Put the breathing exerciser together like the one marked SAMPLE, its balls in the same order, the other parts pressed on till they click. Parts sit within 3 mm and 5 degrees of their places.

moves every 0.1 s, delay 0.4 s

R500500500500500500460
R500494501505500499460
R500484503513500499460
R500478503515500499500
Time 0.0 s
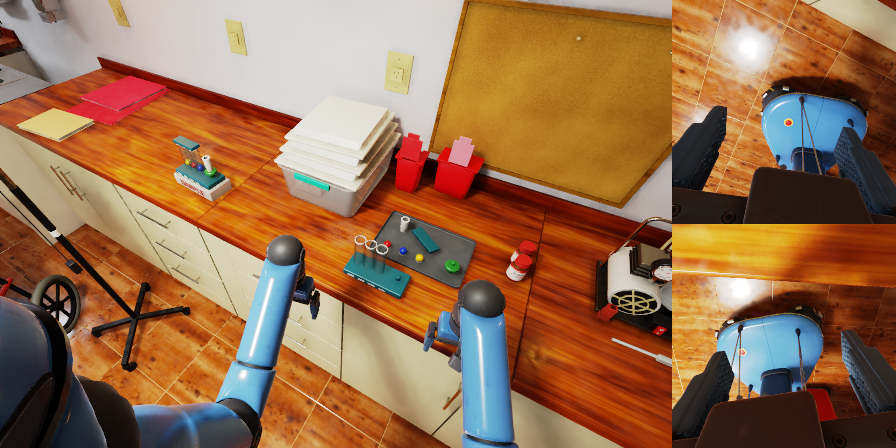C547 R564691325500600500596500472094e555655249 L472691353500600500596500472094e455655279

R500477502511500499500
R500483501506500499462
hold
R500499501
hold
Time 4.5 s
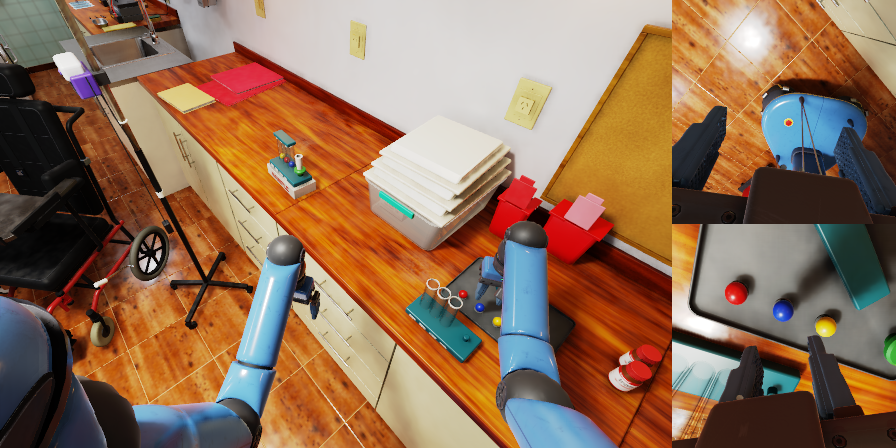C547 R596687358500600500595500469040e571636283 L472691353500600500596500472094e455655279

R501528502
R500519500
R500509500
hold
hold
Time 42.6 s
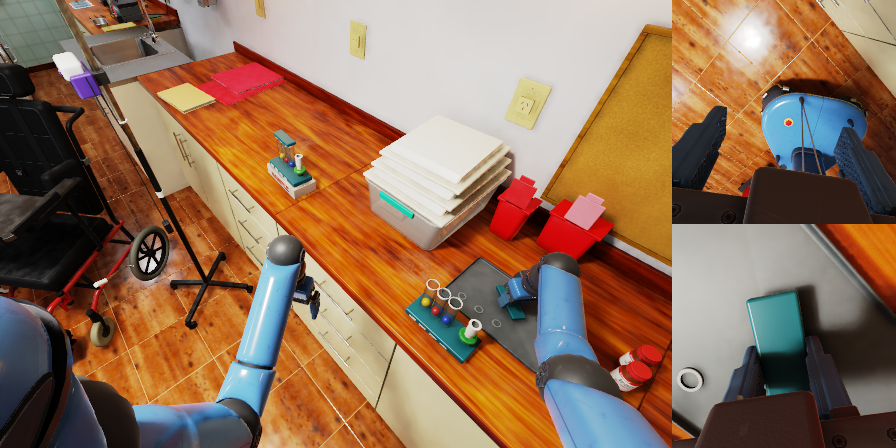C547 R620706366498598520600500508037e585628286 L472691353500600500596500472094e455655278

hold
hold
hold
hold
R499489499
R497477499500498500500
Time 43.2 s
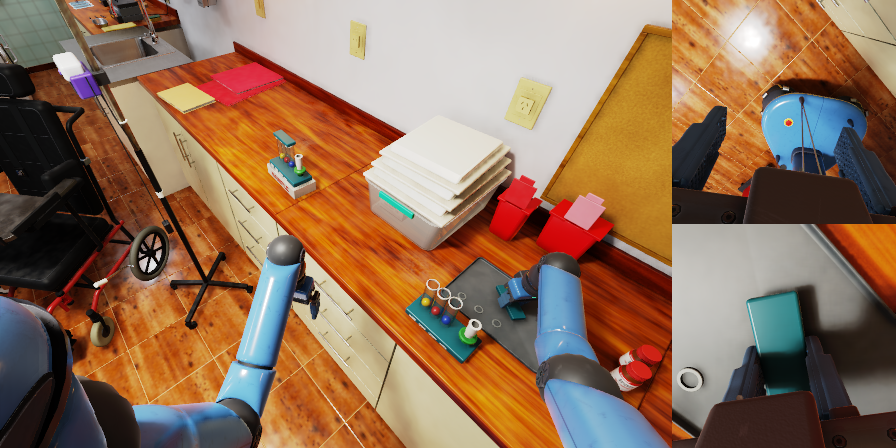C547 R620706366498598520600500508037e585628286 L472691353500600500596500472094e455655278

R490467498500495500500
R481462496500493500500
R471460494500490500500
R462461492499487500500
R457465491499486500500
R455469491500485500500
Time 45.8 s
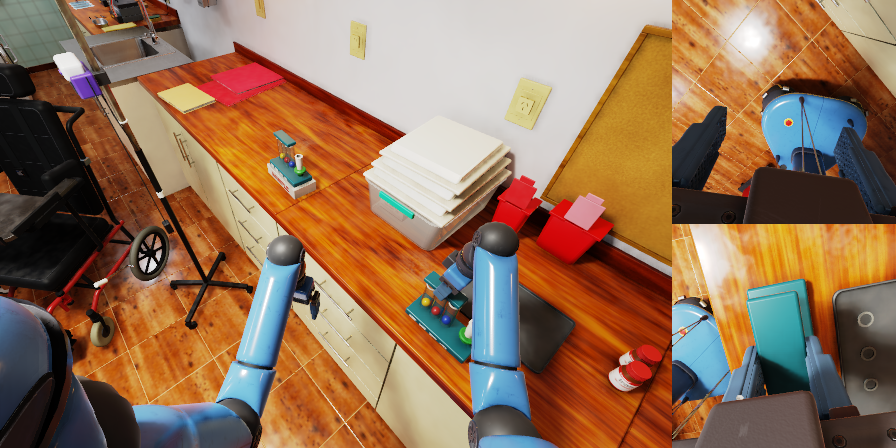C547 R565676357486598516577500563037e561645273 L472691353500600500596500472094e455655278

R500512500
R500515500
R500515500
R499514500
R499509500
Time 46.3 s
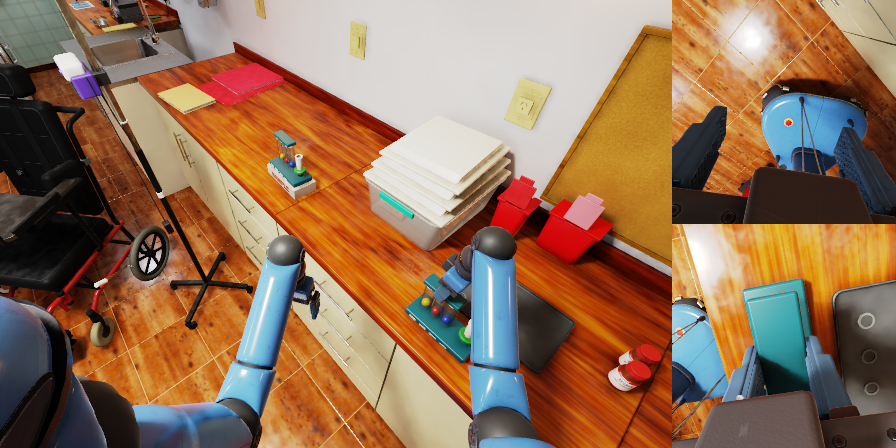C547 R565678358487598517577500563037e561645273 L473691354500600500596500472094e455655279

R499503500
R499499500
R499497500
R499496500
hold
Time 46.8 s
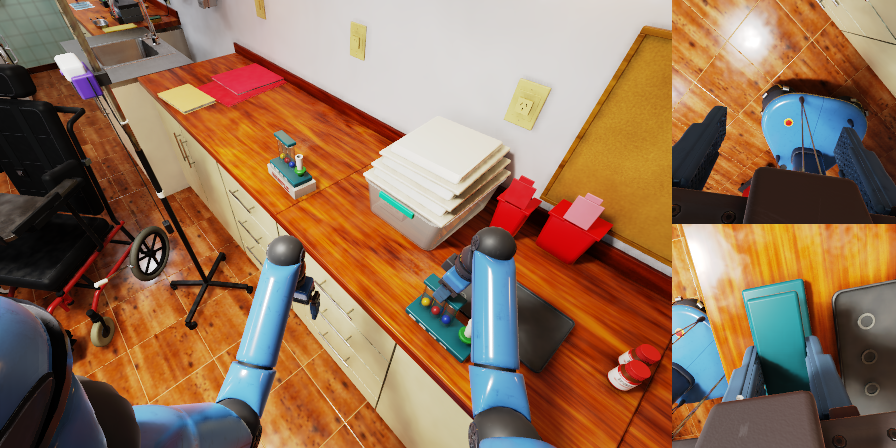C547 R565678357487598517577500563037e561645273 L473691353500600500596500472094e455655279

R500498499
hold
hold
R500500500
R500502500499500500519
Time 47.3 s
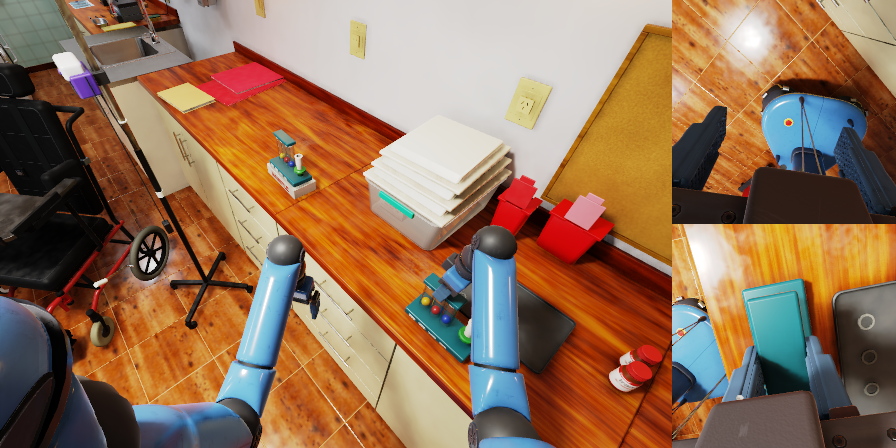C547 R565677357487598516577500563037e561645272 L472691353500600500596500472094e455655279

hold
hold
hold
hold
hold
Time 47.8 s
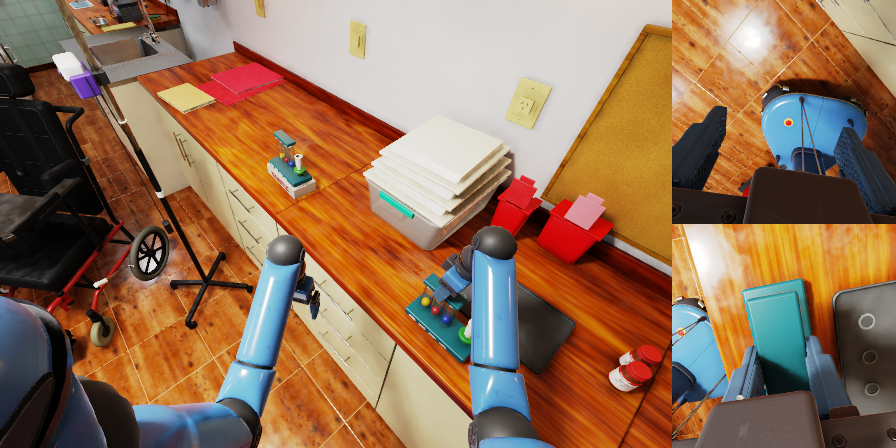C547 R565678357486598516577501563037e560645272 L472691353500600500596500472094e455655278

R500489500502500499500
R500478498504500499538
R498475489507500500500
R497476477510501500500
R497479461512501499500
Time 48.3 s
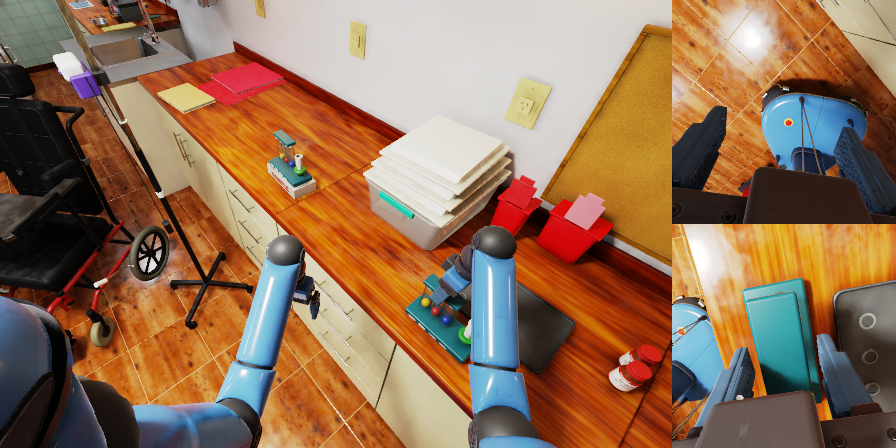C547 R565677357487598516577500563056e560645272 L472691353500600500596500472094e455655278

R496484449512501499500
R495490444510501499500
R495494446508500499500
R496497458
R497499472501500500500
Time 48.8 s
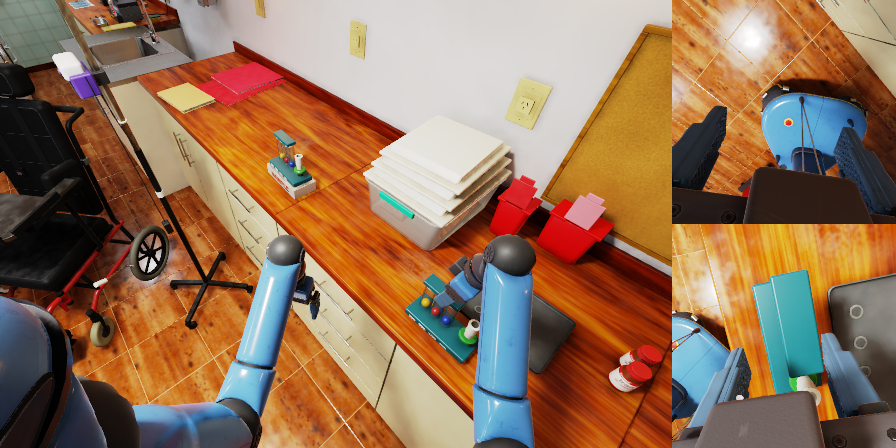C547 R564665344489594533578488561077e558653254 L472691353500600500596500472094e455655278

R498501487
hold
hold
hold
hold
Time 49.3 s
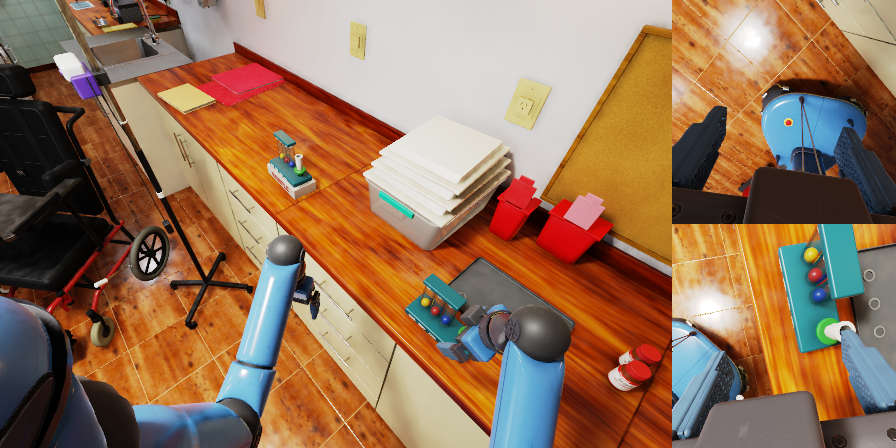C547 R562662322490590543578480559094e555658235 L472691353500600500596500472094e455655279

hold
hold
hold
hold
hold
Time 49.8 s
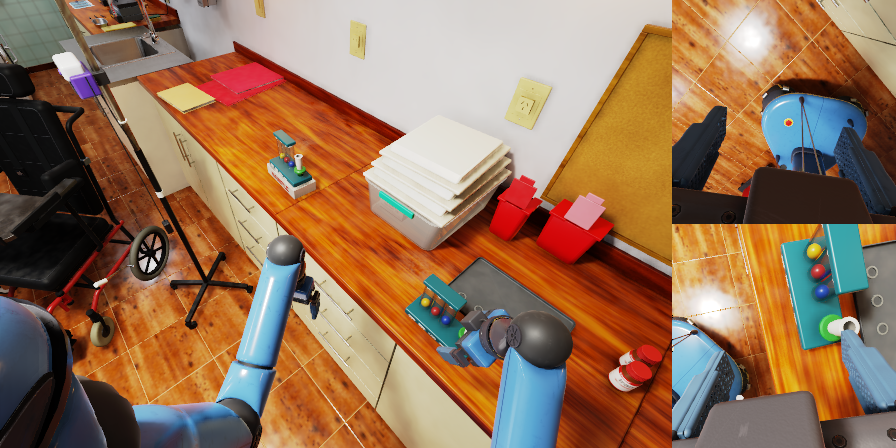C547 R561662322490590542578481559094e555658235 L472691353500600500596500472094e455655279

hold
hold
hold
hold
hold
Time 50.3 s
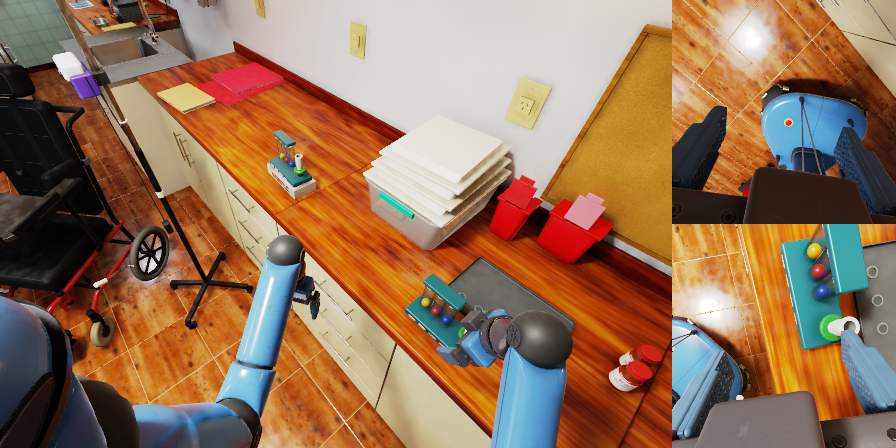C547 R561662321490590542578481559094e555658234 L472691353500600500596500472094e455655278

hold
hold
hold
hold
hold
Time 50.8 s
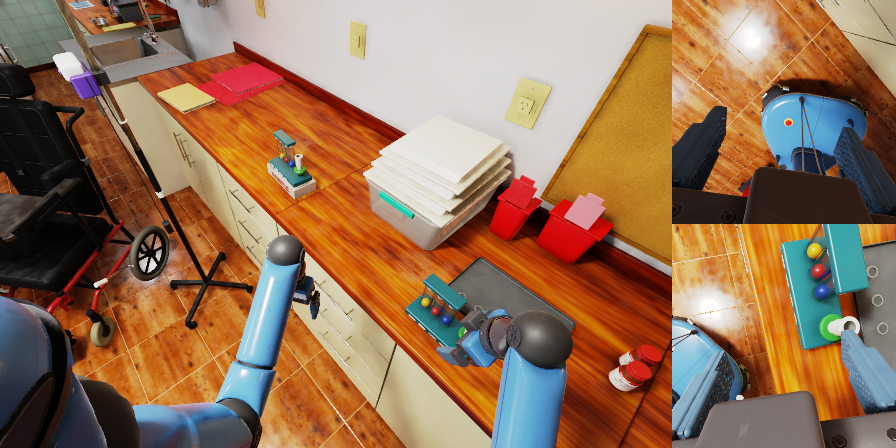C547 R561662322490590542578481559094e555658235 L472691353500600500596500472094e455655279

done
